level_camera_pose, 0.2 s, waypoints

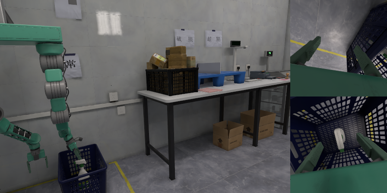R -599 725 1328, 31 94 15, 43 0 -91, 104. L -872 753 1206, 0 100 0, 85 0 53, 104. Base. Camera 1047, -1 18 98, 100 5 0
R350681582531594515543500409104 L282688551500600500585500553104 B500500500

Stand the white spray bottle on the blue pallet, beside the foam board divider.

R350689582531594514542499409064 L282688552
